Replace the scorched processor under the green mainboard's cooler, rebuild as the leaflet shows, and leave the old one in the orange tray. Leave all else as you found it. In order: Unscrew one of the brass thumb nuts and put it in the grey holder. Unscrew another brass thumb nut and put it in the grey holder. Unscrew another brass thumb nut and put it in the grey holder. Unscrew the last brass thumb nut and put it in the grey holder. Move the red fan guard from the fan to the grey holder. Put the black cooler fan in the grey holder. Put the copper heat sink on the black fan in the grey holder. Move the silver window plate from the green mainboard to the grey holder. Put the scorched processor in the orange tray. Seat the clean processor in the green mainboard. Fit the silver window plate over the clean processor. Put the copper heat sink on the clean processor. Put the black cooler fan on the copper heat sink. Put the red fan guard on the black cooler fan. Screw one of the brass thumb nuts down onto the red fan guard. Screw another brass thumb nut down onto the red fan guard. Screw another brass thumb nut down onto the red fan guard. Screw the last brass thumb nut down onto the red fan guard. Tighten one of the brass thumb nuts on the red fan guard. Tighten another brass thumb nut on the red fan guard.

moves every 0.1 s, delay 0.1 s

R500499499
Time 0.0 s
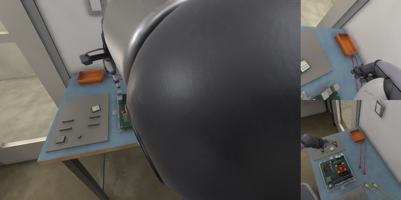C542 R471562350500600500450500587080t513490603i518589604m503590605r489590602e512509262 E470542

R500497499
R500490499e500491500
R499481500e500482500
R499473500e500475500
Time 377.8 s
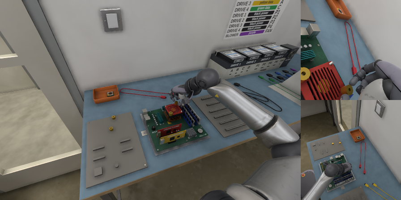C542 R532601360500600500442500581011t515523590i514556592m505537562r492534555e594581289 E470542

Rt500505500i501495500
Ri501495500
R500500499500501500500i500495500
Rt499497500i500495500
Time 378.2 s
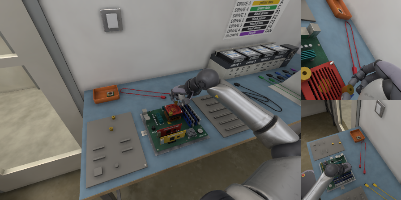C542 R532602360500600500442500581005t515526590i515551592m505537562r492534555e594581289 E470542

R499500500500502500500t500498500i500498499
R499500500500509499500t500503498i501495497m500500499r500500499
R500500499500519499500t501508497i502493495m500500497r500500497
R500499498500531500500t501509496i502492495
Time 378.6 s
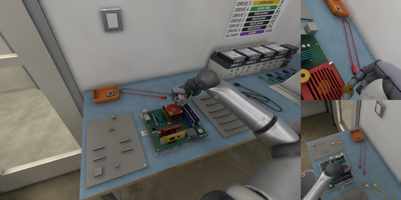C542 R532602360500600500447500585004t515526590i515549591m505537561r492534555e594581289 E470542

R500499498500543500500t501509496i502491495m500500497
R500499498500554500500m500500497r500500498
R500499497500563500500r500500498
R499499497500567500500i500490495m500500497r500500498
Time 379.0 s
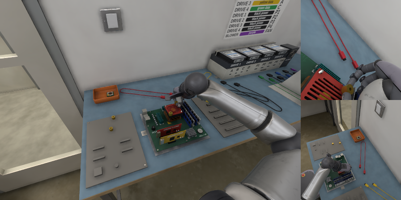C542 R533602359500600499499501600003t514527590i518549591m505537557r492534551e593577292 E470542

R499499498501569499500r500500498
R498499498501570499500
R498500498500570499500m500500498r500501498e450449529
R497500498500570499500e444447523
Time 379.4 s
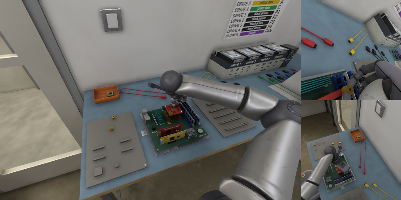C542 R533602359500600500574501567003t514527590i517549592m505537555r492534549e583559302 E470542

R498500498499570499500e438446516
R498500498500570499500t502509496m500501499r500501499e434451510
R498499499500570499500e436463506
R498499500501570499500
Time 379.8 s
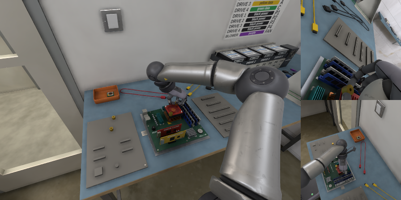C542 R533602358500600499599500488004t514526590i517548591m505537553r492535548e562541309 E470542

R498499501501570500500e468504512
R498499501501569500500
R498499501501569500500
R498499501500569500500
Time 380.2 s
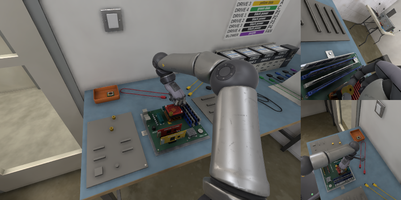C542 R532602358500600500556500417004t514526590i516548592m505538553r492536547e548539313 E470542

R499500501500570500500
R500500502500570500500e535516497
R500500501500570500500e552519490
R501500501501570501500e564523482
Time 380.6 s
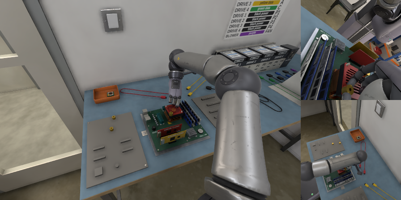C542 R531602359501600500474500403004t514527590i516548592m505538553r492536547e554544314 E470542

R502500501501570501500e566522473
R502500501501570501500e565528467
R502500501500568501500t503509496r500501499e562541463
R501500500500562501500e552553467
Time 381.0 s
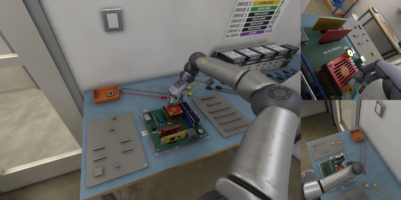C542 R532602359502600500410502456004t514527590i516549592m505538553r492536547e576552306 E470542

R501500500501553501500
R501499499501540501500
R501499499501528501500
R500499499501516501500
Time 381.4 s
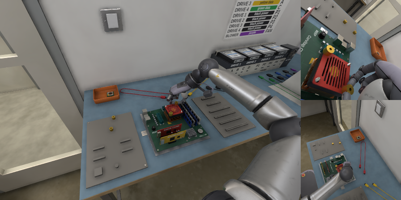C542 R532602360501600499401501516004t515527590i516549592m505538553r492537546e590568296 E470542

hold
hold
R500499498
hold
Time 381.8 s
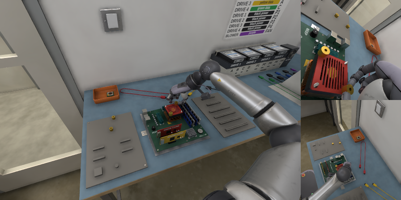C542 R532602360500600500403500526004t515527590i516549592m505538553r492537546e592573294 E470542

hold
R500498498t502507497i501493496
R500498498500497500500t501502499i500497499
R500497498500490500500t500499500i500501500
R499498498500481500500t500498500i500502500e494485508
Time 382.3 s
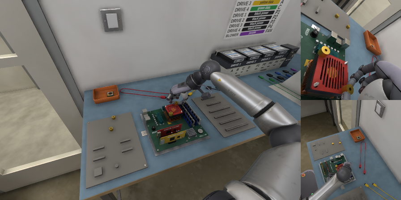C542 R532602360500600499403500524004t515527590i516549592m505538553r492537546e591573294 E470542

R499498498501468500500t500496500i500503500
R498500499501457500500t500496500i500503499
R498499499500445500500t500498500
R498499499500438500500
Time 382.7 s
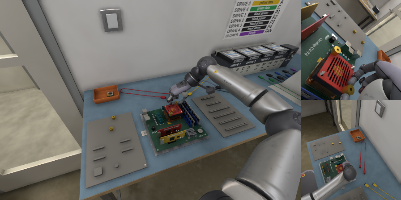C542 R532602359501600500401500484010t515523590i516553592m505538553r492537546e587565299 E470542

R498499498500433500500i499502500m500499504r500498504
R498499498500431501500t499500500m500499506r500497505
R498499498500430500500i498502500m500499506r500498506
R498499498500430500500i499501500m500500505r500499505
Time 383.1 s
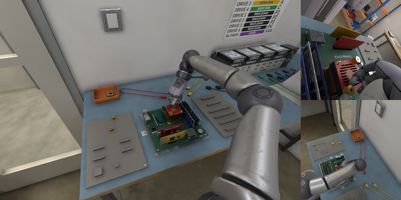C542 R532602359500600500445500417010t515523590i516555592m505537557r492534550e570555310 E470542

R499499497500430500500m500500504r500500504e459481511
R500499497500431500500e466474503
R502498498500431499500
R502498498500431499500
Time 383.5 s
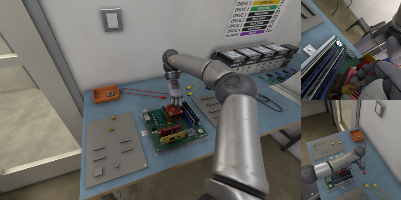C542 R531602358500600500527500404011t514523590i515556592m505537562r492534555e555549315 E470542

R502499499500431500500t500500501
R502499499500431500500e514484487
R501499499500431500500
R501498499500430500500
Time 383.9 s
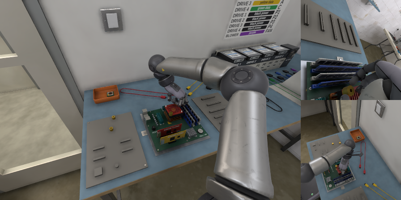C542 R532602358500600500590500457011t514523591i515556592m505537562r492534555e556543312 E470542

R500498500499430500500
R501499500500431500500
R500499500500431500500
R499500500500431500500e559545477
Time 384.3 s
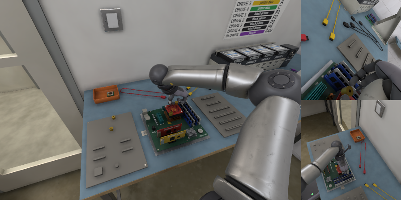C542 R533601359500600499591500541011t514523591i515556592m505537562r492534555e568541305 E470542

R497500500500430500500e558575479
R498500501500431500500
R501499502501432500500
R501498501501433500500e523565475
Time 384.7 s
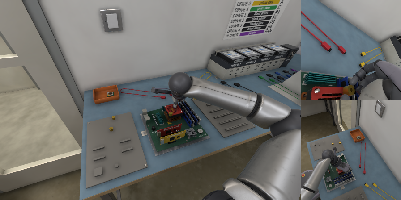C542 R532602359500600499529502596011t514523591i515556592m505537562r492534555e588563297 E470542

R500499501501439500500
R501500501501447499500
R499499501501460500500
R499499500501472500500
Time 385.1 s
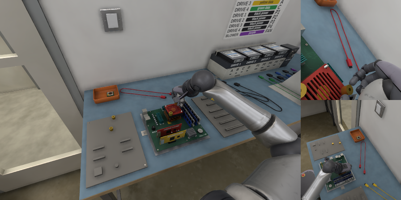C542 R532601360500600499458501591011t514523591i515556592m505537562r492534555e594580290 E470542

R499500499500485500500
hold
hold
R499499500
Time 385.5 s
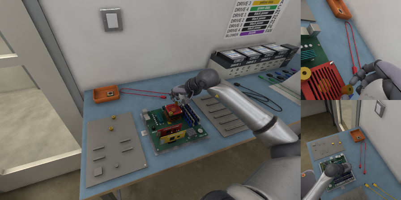C542 R532601359500600500442500581011t514523591i515556592m505537562r492534555e594582290 E470542

hold
Rt500504500i500496500
R499500499t500505500i500495500
R499501499i500495500
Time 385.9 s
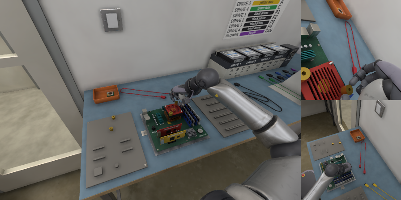C542 R532601360500600500442500581008t514525591i515554592m505537562r492534555e594581290 E470542

Rt500501500i501495500
Rt500497500i501495500
R499500500500501500500t500500499i500498499
R499500500500502500500t501507496i501494496m500500498r500500498
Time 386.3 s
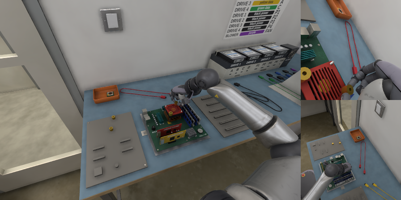C542 R532602360500600500442500581005t514525591i515550592m505537562r492534555e594582290 E470542

R500500499501509500500t501512494i502489493m500500497
R500500499501519500500t502513494i503488493r500500497
R500499499500532500500t502514494i503487493m500500497
R500499499500543500500r500500498
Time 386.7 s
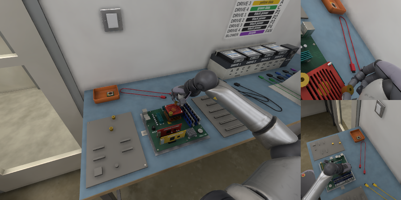C542 R532602360500600500455500589003t515527590i515549591m505537559r492534553e594582289 E470542

R500500498500554500500i503486492m500500497r500500498
R500500498500563500500r500500498
R500500498500568500500
R499500498500570500500t501513493m500500498r500500498
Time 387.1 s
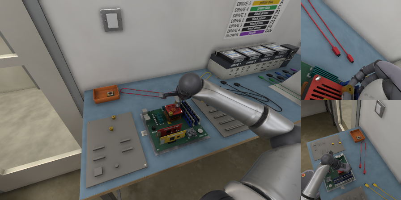C542 R533602359500600499520501598003t515527590i515549592m505537556r492534550e592573294 E470542

R499500498501570500500e456451533
R498500498501570499500e450454530
R498501498500569499500m500501498r500501499e445452523
R498501498500569499500e439448515
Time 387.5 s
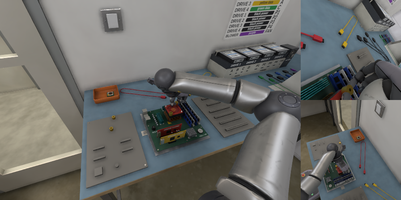C542 R533602359500600499587500549003t514527590i515549591m505537555r492534549e578555305 E470542

R498500498500570500500e436452509
R498500499501570500500e438464507
R498500500501570500500r500501499
R498500500502570500500e469504512
